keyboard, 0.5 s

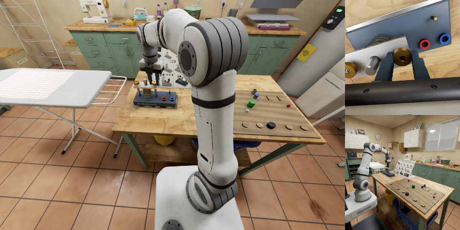R -101 380 545, 0 100 1, 96 0 -27, 29. Base. Camera 527, 0 77 63, 100 0 0

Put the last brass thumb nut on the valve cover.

> e60 j1 x28
